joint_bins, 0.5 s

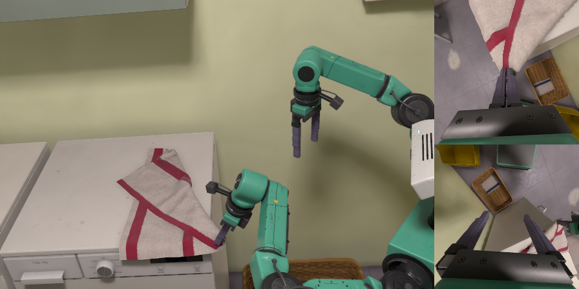R joints 147 7 -138 45 -28 111 -156, 446 -65 1054, 0 0 -100, 0 100 0, 80. L joints 113 54 -97 112 82 -90 -104, 536 218 876, 40 14 -91, 32 -95 0, 2. Torso joints 540. Camera -108 875 1799, 57 -60 -56, -76 -64 -8

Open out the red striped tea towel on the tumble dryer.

128 128 128 128 128 128 128 255 128 127 128 128 127 127 128 254 128
